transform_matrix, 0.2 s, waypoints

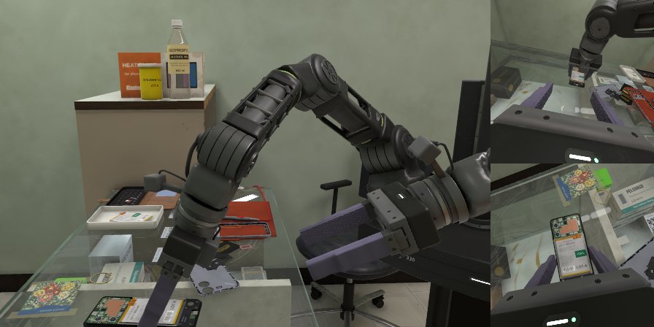R 702 -263 16, 27 -33 -91, -77 -64 0, 73. L 581 -68 128, 58 -70 -42, -77 -64 0, 85. Camera 1002 197 367, -71 -66 -24, -68 73 0
right matrix: 0.576 -0.772 0.269 0.702 -0.699 -0.635 -0.327 -0.263 0.424 0.000 -0.906 0.016; gripper: 0.073
left matrix: 0.270 -0.770 0.577 0.581 -0.325 -0.637 -0.698 -0.068 0.906 0.001 -0.423 0.128; gripper: 0.085

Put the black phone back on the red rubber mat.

right matrix: 0.576 -0.772 0.268 0.702 -0.699 -0.636 -0.327 -0.264 0.423 0.001 -0.906 0.014; gripper: 0.058
left matrix: 0.271 -0.771 0.576 0.581 -0.325 -0.637 -0.699 -0.068 0.906 0.002 -0.424 0.128
